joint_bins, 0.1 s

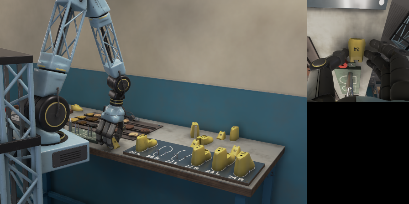R joints -9 14 0 144 18 24 156, 424 91 30, -4 12 -99, -96 -27 0, 36, tips 0 -34 176, 30 38 178, 0 25 178, -30 37 178. Torso joints 454. Base. Camera -521 -1236 594, 65 72 -23, 75 -66 3

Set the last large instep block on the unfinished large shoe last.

128 128 128 128 128 128 128 34 128 128 128 128 128 128 128 128 128 128 128 128 128 128 128 128
